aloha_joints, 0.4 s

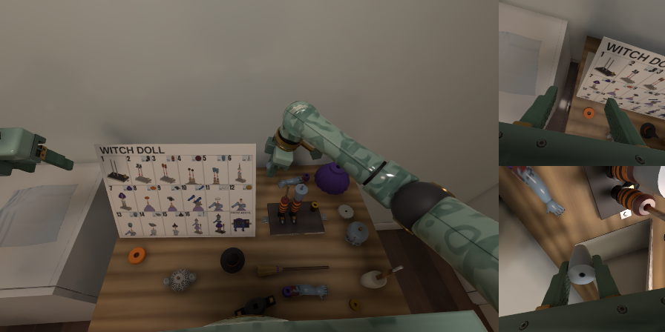R joints 51 18 -51 75 85 -103 -7, 528 -93 144, 5 24 -97, -98 19 -1, 30. L joints 66 84 -62 122 101 -89 -114, 426 395 324, 35 -1 -94, 1 -100 1, 67. Torso joints 391. Base. Head -3 52. Camera 123 -4 680, 61 -4 -79, -6 -100 0
[1.159, 1.463, -1.087, 2.134, 1.768, -1.561, -1.988, 0.61, 0.891, 0.306, -0.889, 1.310, 1.483, -1.790, -0.127, 0.28, 0.391, 0.000, 0.000, 0.000, -0.057, 0.908]

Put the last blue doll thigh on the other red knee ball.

[1.160, 1.463, -1.087, 2.134, 1.768, -1.563, -1.986, 0.61, 0.959, 0.508, -0.925, 1.728, 1.876, -2.078, 0.029, 0.19, 0.391, 0.000, 0.000, 0.000, -0.058, 0.908]
